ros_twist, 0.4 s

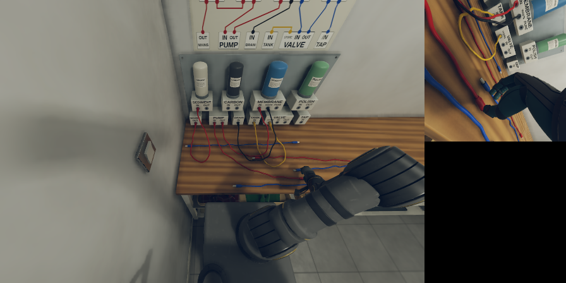R 318 -318 857, 16 -39 -91, 98 -7 20, 23, tips 13 22 104, 20 58 105, 5 57 105. Base. Head 0 52. Camera 14 158 1539, 62 0 -79, 0 -100 0

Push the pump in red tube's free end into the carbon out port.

twist: {linear: {x: -0.001, y: 0.010, z: -0.053}, angular: {x: 0.00, y: 0.00, z: -0.03}}
gripper: {position: 0.014}
thumb: {thumb_x: -0.001, thumb_y: -0.008, thumb_z: 0.002}
index: {index_x: 0.001, index_y: -0.003, index_z: 0.001}
middle: {middle_x: 0.000, middle_y: 0.001, middle_z: 0.000}
cmd_vel: {linear: {x: 0.000, y: 0.000}, angular: {z: 0.000}}
head: {pan: 0.00, tilt: 0.00}
